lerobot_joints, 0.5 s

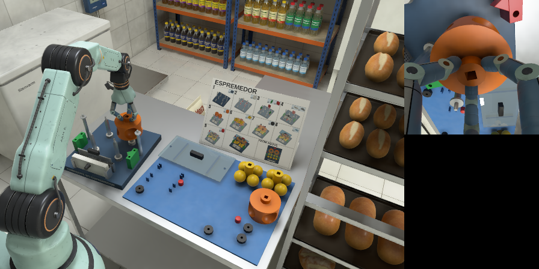R joints -20 39 77 -3 57 59, 543 206 179, 0 0 -100, 80 -61 -1, 29, tips 0 -23 145, 19 11 145, -20 12 145. Torso joints 273. Base. Camera -236 -592 1022, 65 37 -66, 50 -87 1
{"j1.pos": -20.3, "j2.pos": 38.8, "j3.pos": 77.2, "j4.pos": -2.9, "j5.pos": 56.7, "j6.pos": 59.0, "grip.pos": 20, "thumb_x.pos": 0.0, "thumb_y.pos": -22.7, "thumb_z.pos": 145.4, "index_x.pos": 18.6, "index_y.pos": 10.8, "index_z.pos": 145.2, "middle_x.pos": -20.5, "middle_y.pos": 11.5, "middle_z.pos": 144.6, "t1.pos": 273.3, "forward.pos": 0.0, "left.pos": 0.0, "turn_left.pos": 0.0}

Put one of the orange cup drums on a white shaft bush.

{"j1.pos": -20.0, "j2.pos": 42.8, "j3.pos": 78.5, "j4.pos": -3.1, "j5.pos": 51.2, "j6.pos": 59.1, "grip.pos": 10, "thumb_x.pos": 0.0, "thumb_y.pos": -5.3, "thumb_z.pos": 137.5, "index_x.pos": -0.8, "index_y.pos": -1.9, "index_z.pos": 134.2, "middle_x.pos": -1.1, "middle_y.pos": -3.1, "middle_z.pos": 133.1, "t1.pos": 273.3, "forward.pos": 0.0, "left.pos": 0.0, "turn_left.pos": 0.0}
